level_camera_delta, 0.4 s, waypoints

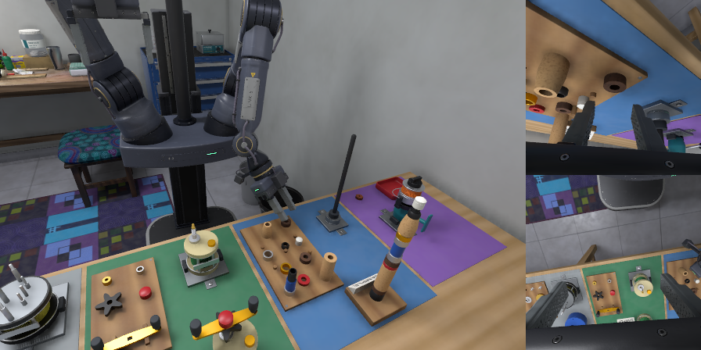R -290 141 622, 0 100 0, 93 0 36, 110. L 98 526 607, 56 76 -33, 51 0 86, 43. Base. Camera 583, 3 56 83, 100 -6 0

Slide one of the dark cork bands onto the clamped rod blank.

R500500500 L500529500 B500500500
